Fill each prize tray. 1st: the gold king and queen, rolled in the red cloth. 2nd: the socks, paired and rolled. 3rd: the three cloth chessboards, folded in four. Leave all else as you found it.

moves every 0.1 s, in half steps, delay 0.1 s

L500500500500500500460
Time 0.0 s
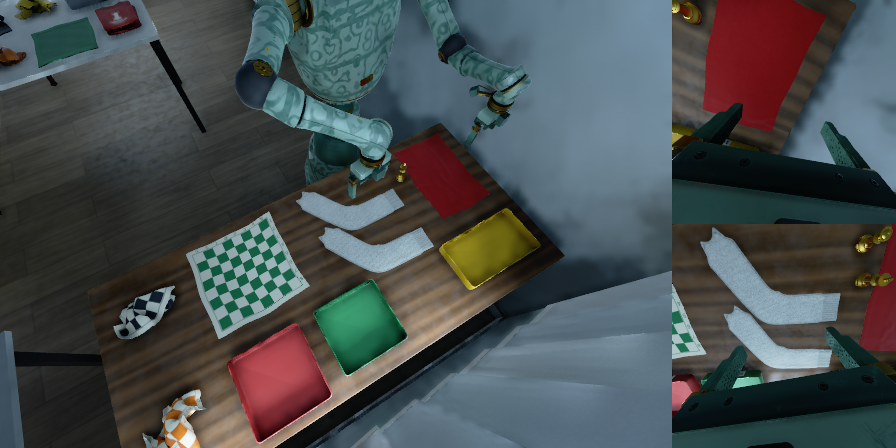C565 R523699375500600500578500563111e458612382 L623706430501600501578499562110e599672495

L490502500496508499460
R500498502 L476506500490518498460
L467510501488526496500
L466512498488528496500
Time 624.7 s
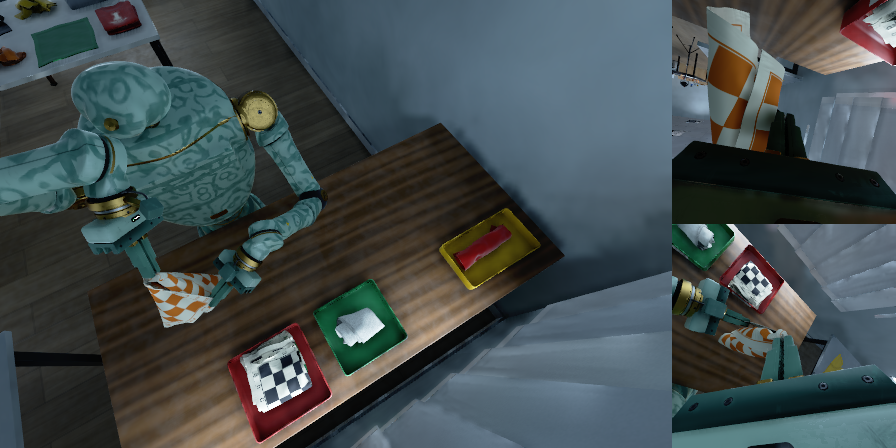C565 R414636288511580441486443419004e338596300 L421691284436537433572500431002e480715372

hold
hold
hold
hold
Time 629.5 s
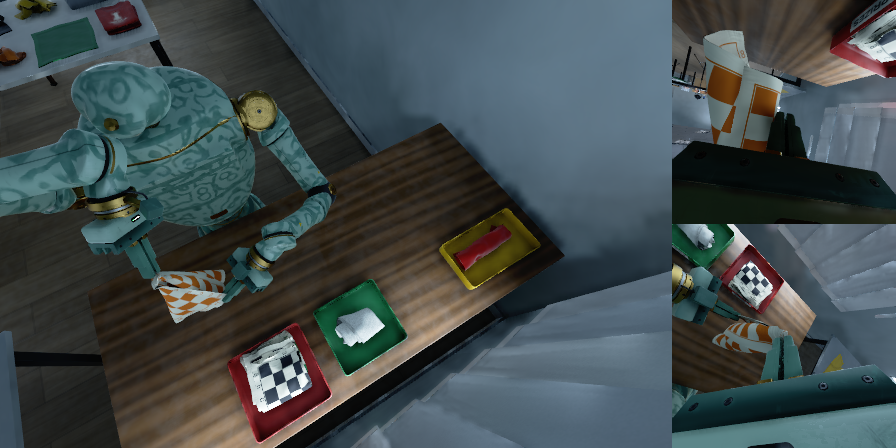C565 R414636288511580441486443419003e338596300 L428696288433546441566500425002e487712375

L505502505
hold
hold
hold
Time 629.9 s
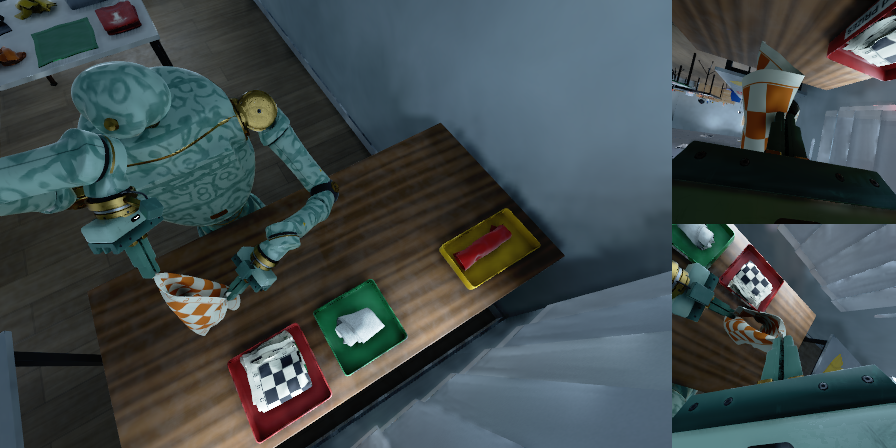C565 R414636288511580441486443419003e338596300 L430696289433547443564500423002e490711376

hold
hold
hold
hold
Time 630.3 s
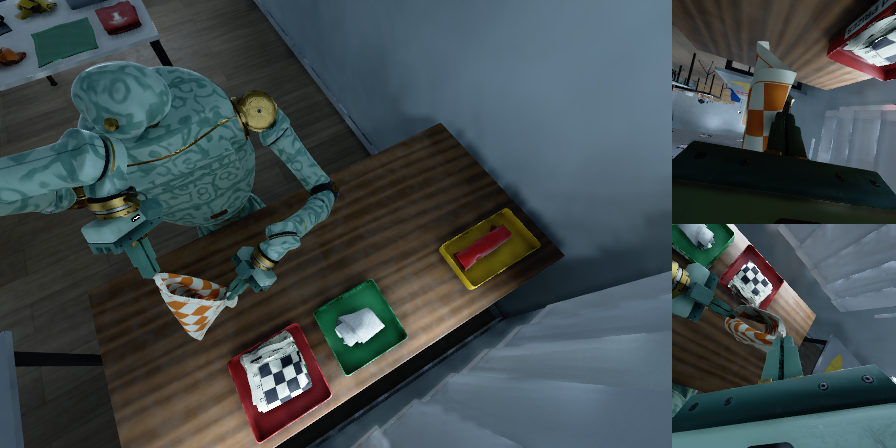C565 R414636288511580441486443419003e338596300 L430696289433547443564500424002e490711376

hold
hold
hold
hold
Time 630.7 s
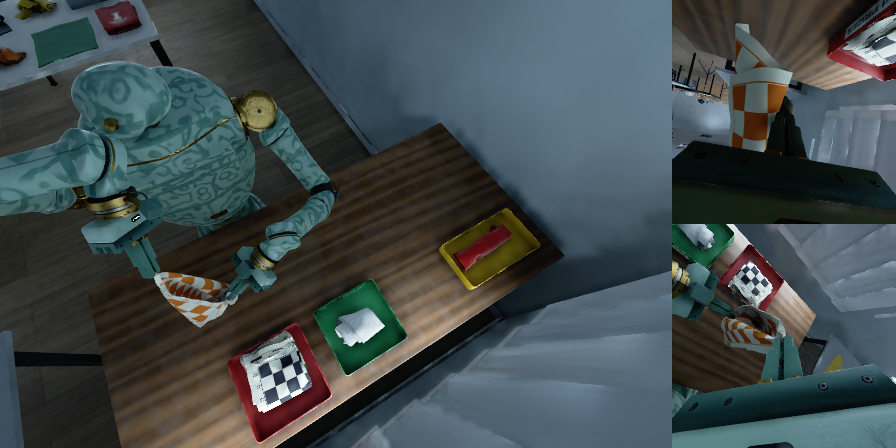C565 R414636288511580441486443419003e338596300 L430696289433547443564500424002e490711376

hold
hold
hold
hold
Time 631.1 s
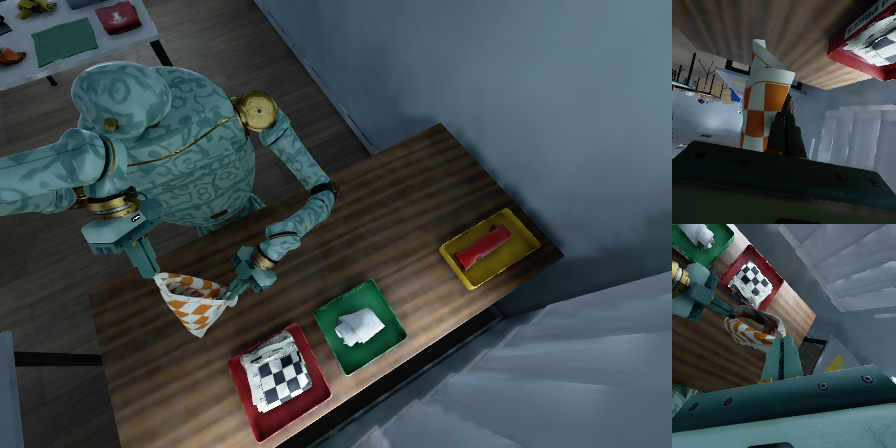C565 R414636288511580441486443419003e338596300 L430696289433547443564500424002e490711376

hold
hold
hold
hold
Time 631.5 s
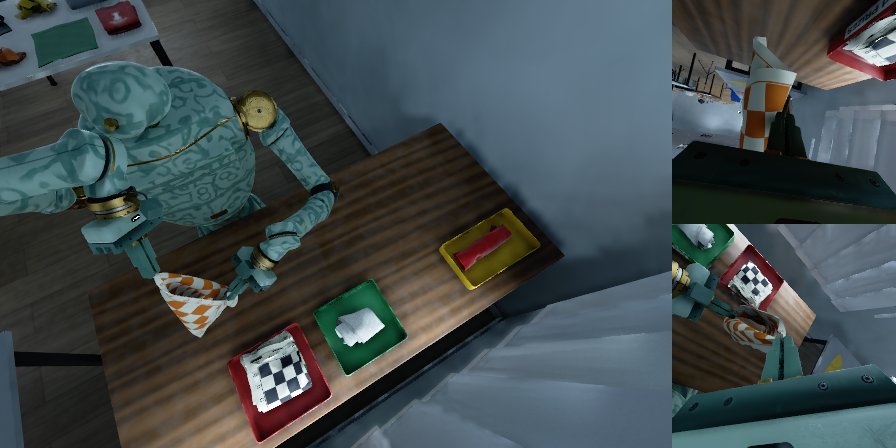C565 R414636288511580441486443419003e338596300 L430696289433547443564500424002e490711376

hold
hold
hold
hold
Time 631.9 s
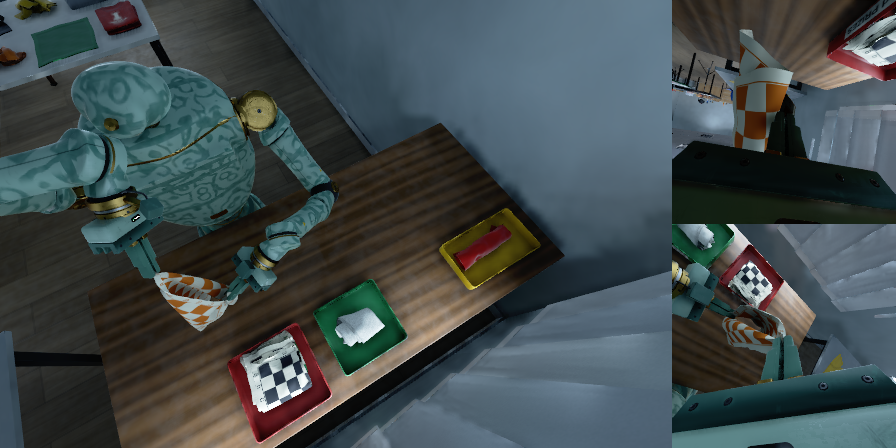C565 R414636288511580441486443419003e338596300 L430696289433547443564500424002e490711376

hold
hold
hold
hold
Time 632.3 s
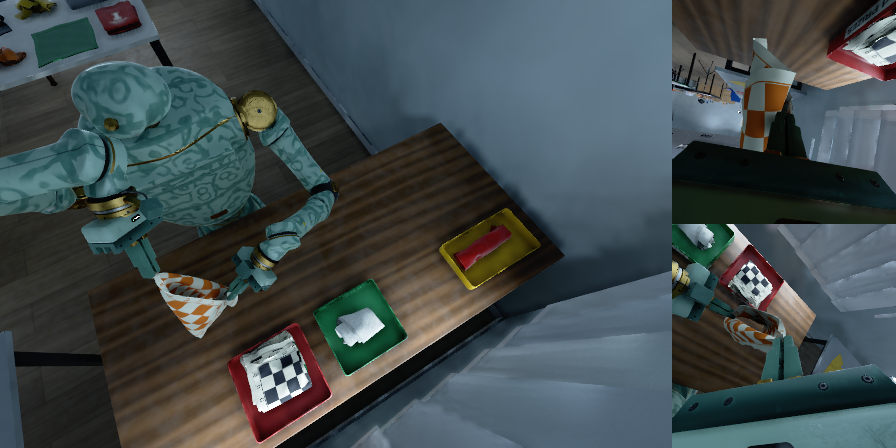C565 R414636288511580441486443419003e338596300 L430696289433547443564500424002e490711376

hold
hold
hold
hold
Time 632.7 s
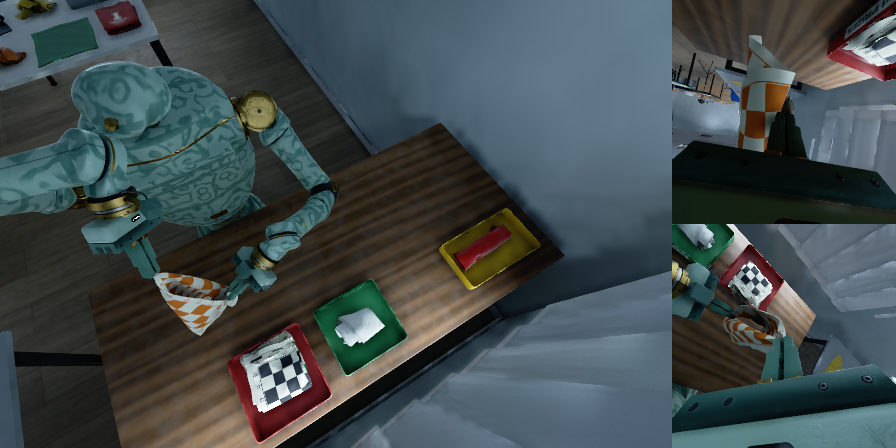C565 R414636288511580441486443419003e338596300 L430696289433547443564500424002e490711376

hold
hold
hold
hold
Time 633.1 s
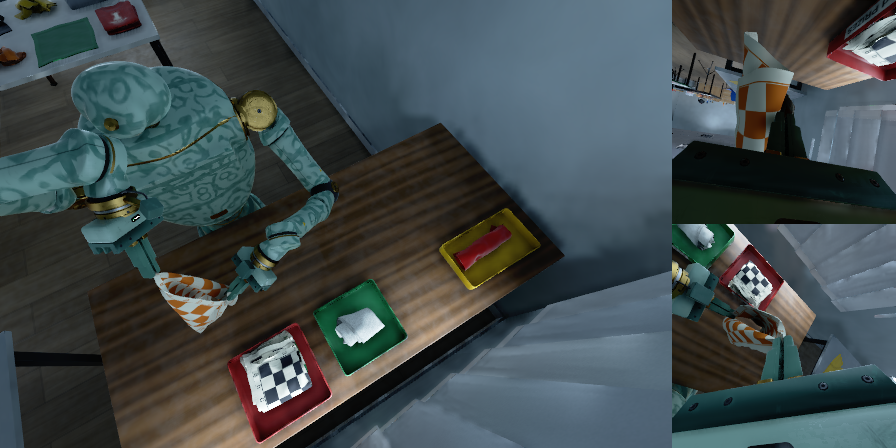C565 R414636288511580441486443419003e338596300 L430696289433547443564500424002e490711376

hold
hold
hold
hold
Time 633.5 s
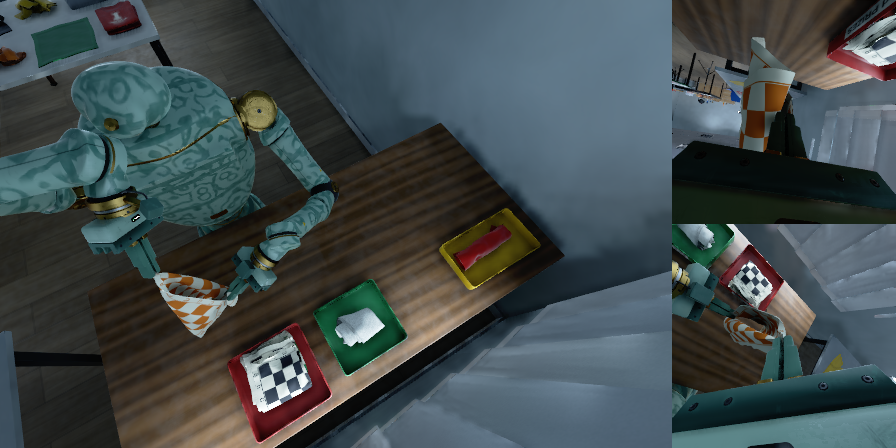C565 R414636288511580441486443419003e338596300 L430696289433547443564500424002e490711376

hold
hold
hold
hold
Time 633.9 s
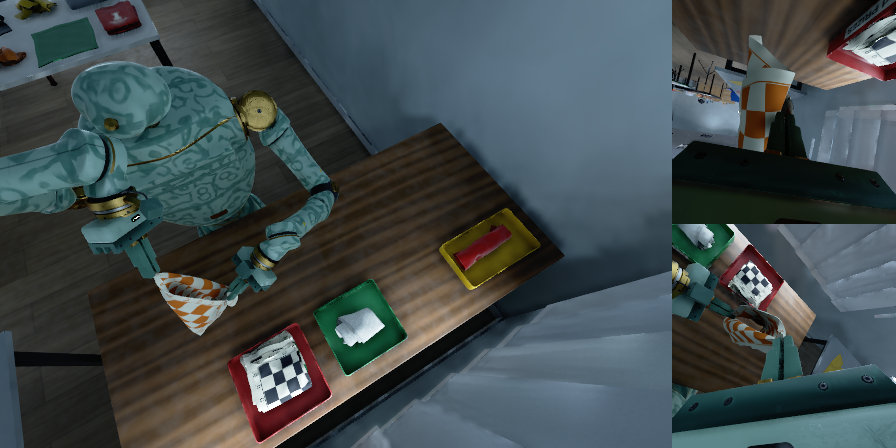C565 R414636288511580441486443419003e338596300 L430696289433547443564500424002e490711376

hold
hold
hold
hold
